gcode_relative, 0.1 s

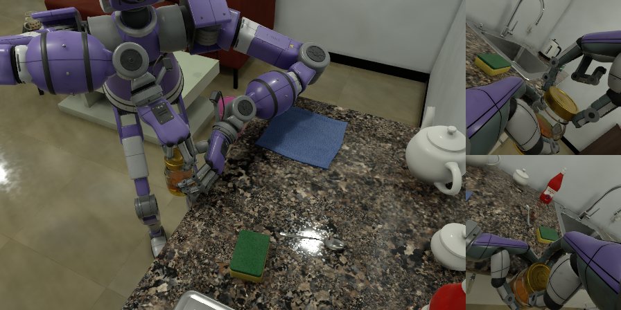R 456 3 119, 0 -2 -100, 92 39 -1, 50, tips 16 13 124, 25 78 125, 7 79 125, -10 43 56. L 455 0 62, 0 -94 -35, -100 0 0, 59, tips 16 -10 124, 20 -84 125, 4 -86 125, -13 -85 121. Camera 1032 -70 694, -66 23 -71, 34 94 -1

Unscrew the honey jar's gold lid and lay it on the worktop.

T1 G91 G1 X-0.4 Y0.1 Z0.7 A-0.1 B-0.1 C7.7 S34.5
T2 G91 G1 X0.0 Y0.0 Z0.0 A0.0 B0.0 C0.0 S44.3
